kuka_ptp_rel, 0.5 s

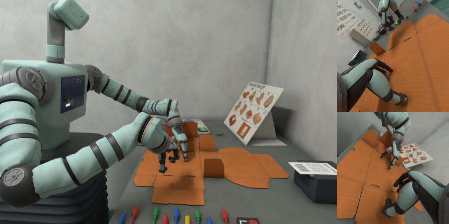R joints 31 46 -15 107 97 -81 -3, 493 -187 50, 10 15 -98, 50 85 18, 22, tips 13 15 91, 14 63 91, 5 37 63. L joints 59 30 -50 92 75 -74 28, 517 -1 13, 0 0 -100, -57 82 0, 46, tips 12 -1 104, 13 -81 105, 5 -36 62. Torso joints 237. Base. Camera 540 -848 368, -8 98 -20, 100 8 0

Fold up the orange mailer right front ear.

R: PTP_REL {A1 -14.53, A2 3.60, A3 6.42, A4 10.02, A5 0.61, A6 2.53, A7 -3.57}
R: GRIP(22.4)
L: PTP_REL {A1 0.06, A2 0.00, A3 0.05, A4 -0.16, A5 0.13, A6 0.04, A7 -0.16}
L: GRIP(28.4)
L: SET_thumb({thumb_x -0.2, thumb_y -1.4, thumb_z 0.1})
L: SET_index({index_x -0.2, index_y 0.4, index_z -1.1})
